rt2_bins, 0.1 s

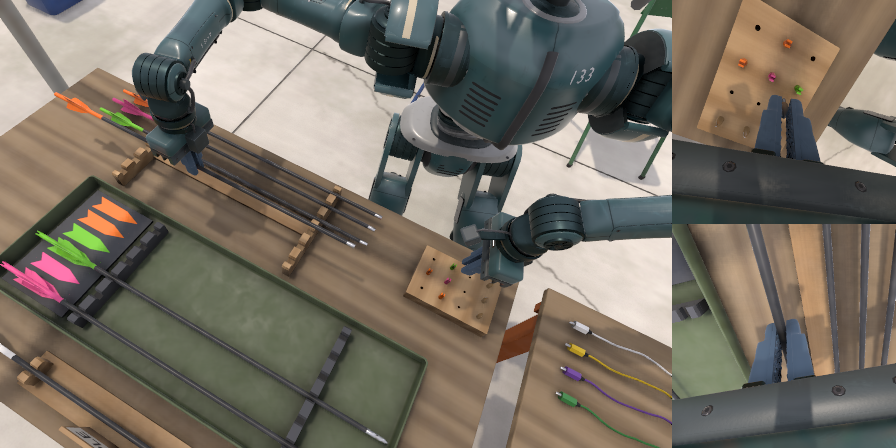R 246 -565 914, 0 0 -100, -95 31 0, 7. L 339 -4 897, -7 -18 -98, -100 7 6, 7. Base. Camera 664 -260 1517, -50 -1 -87, -17 98 9

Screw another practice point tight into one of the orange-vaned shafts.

0 135 122 143 128 128 130 255 133 118 134 114 142 148 255 128 128 128
